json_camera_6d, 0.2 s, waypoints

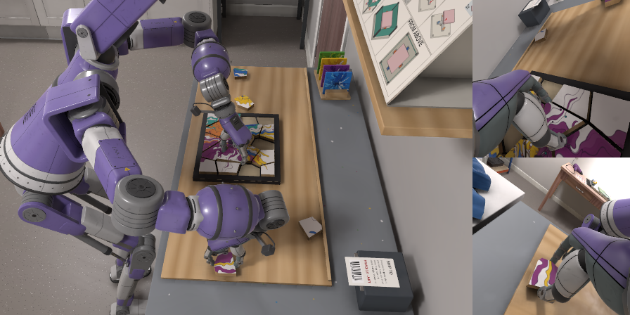R -30 260 1108, 0 72 69, -100 -6 5, 29, tips 15 16 124, 15 76 126, 6 45 63, -10 43 56. L -8 -7 1369, -9 67 74, -77 -52 38, 40, tips 15 -9 124, 15 -84 125, 6 -45 62, -10 -43 55. Base. Camera 986, 0 -72 -69
{"right": {"position": [-0.030, 0.260, 1.108], "rotation": [-0.075, 0.689, -0.721, -0.997, -0.055, 0.051], "gripper": 0.029, "thumb": [0.015, 0.016, 0.124], "index": [0.015, 0.076, 0.126], "middle": [0.006, 0.045, 0.063], "ring": [-0.010, 0.043, 0.056]}, "left": {"position": [-0.008, -0.007, 1.369], "rotation": [-0.635, 0.535, -0.558, -0.768, -0.517, 0.378], "gripper": 0.040, "thumb": [0.015, -0.009, 0.124], "index": [0.015, -0.084, 0.125], "middle": [0.006, -0.045, 0.062], "ring": [-0.010, -0.043, 0.055]}, "base": [0.000, 0.000, 0.000]}

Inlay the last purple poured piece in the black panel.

{"right": {"position": [-0.019, 0.199, 1.118], "rotation": [-0.342, 0.648, -0.681, -0.939, -0.257, 0.227], "gripper": 0.014, "thumb": [0.016, 0.028, 0.123], "index": [0.016, 0.065, 0.124], "middle": [0.006, 0.045, 0.063], "ring": [-0.010, 0.042, 0.057]}, "left": {"position": [-0.007, -0.016, 1.364], "rotation": [-0.625, 0.540, -0.564, -0.775, -0.510, 0.372], "gripper": 0.046, "thumb": [0.015, -0.004, 0.124], "index": [0.015, -0.089, 0.125], "middle": [0.006, -0.045, 0.063], "ring": [-0.010, -0.042, 0.056]}, "base": [0.000, 0.000, 0.000]}
